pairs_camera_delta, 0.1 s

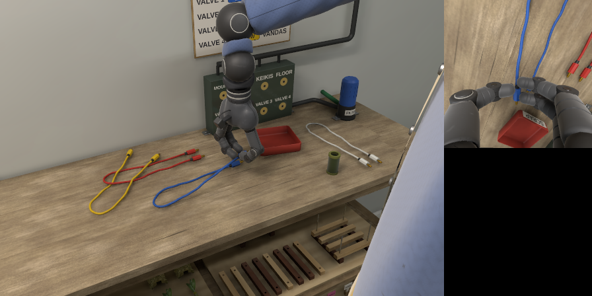R 46 22 1101, 3 81 58, -71 -40 59, 4, tips 0 -17 159, 15 7 160, -15 13 160. Camera 650, -3 -86 -52

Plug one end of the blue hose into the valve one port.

position x=+5 y=-43 z=-26 rotation rx=-0.1 ry=-8.2 rz=-5.7 grip=-4 thumb thumb_x=+0 thumb_y=+10 thumb_z=-5 index index_x=+0 index_y=-8 index_z=-4 middle middle_x=+0 middle_y=-8 middle_z=-4
